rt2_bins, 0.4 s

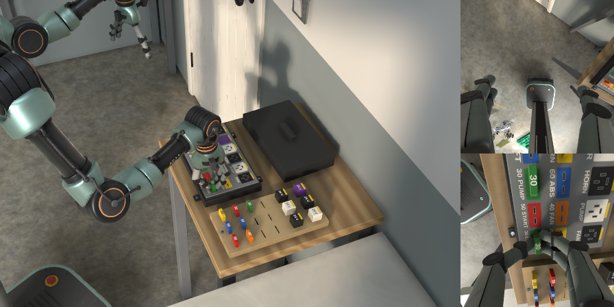R 469 -404 31, 8 -4 -100, 89 -45 9, 6, tips 0 -11 144, 12 11 147, -12 11 147. L 618 70 195, 0 0 -100, 0 -100 0, 126, tips 0 75 145, 12 -74 147, -12 -74 147. Base. Camera -318 -1155 1243, 53 46 -71, 66 -75 1

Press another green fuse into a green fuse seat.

0 128 126 147 128 128 128 233 128 126 128 128 130 128 128 130 128 128 128 128 128 128 128 0 128 128 128 128 128 128 128 128 128 128 128 128
